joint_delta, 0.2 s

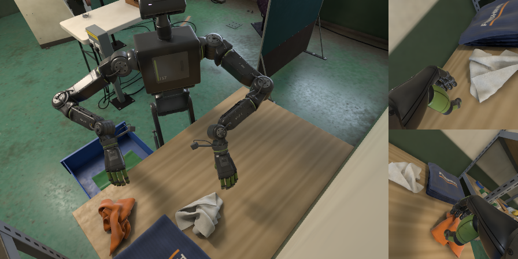R joints 14 69 -25 125 33 -54 46, 469 -304 966, 24 2 -97, 97 9 24, 40, tips 15 20 124, 21 75 125, 4 74 125, -13 75 122, -28 77 109. L joints 75 29 -92 92 34 -67 76, 586 86 926, 11 1 -99, -99 1 -11, 30, tips 15 -25 124, 21 -70 126, 4 -70 126, -12 -70 122, -28 -72 110. Torso joints 476. Base. Camera 1046 -118 1849, -64 14 -76, 26 96 -5

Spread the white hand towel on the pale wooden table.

R500500500500500500500499t500500500i500500500m500500500r500501500l500500500 L494453506410542528459499t500501500i500500500m500500500r500500500l500500500 B500500500
